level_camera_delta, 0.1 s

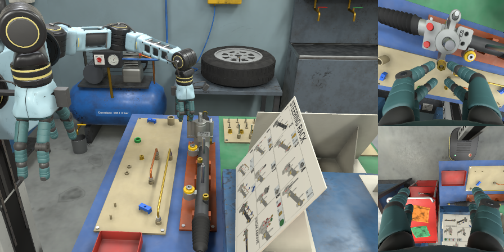R -252 346 549, 0 100 0, 6 0 100, 112, tips 19 -66 131, 19 66 131, -19 66 131, -19 -66 131. L -16 606 1201, 0 100 0, 19 0 -98, 20, tips 19 18 131, 19 -18 131, -19 -15 130, -19 14 130. Base. Camera 757, 0 47 88, 100 0 0

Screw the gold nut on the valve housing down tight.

R500500500500500500500 L507500489500419500501i500500500m500497501r500503501 B500500500
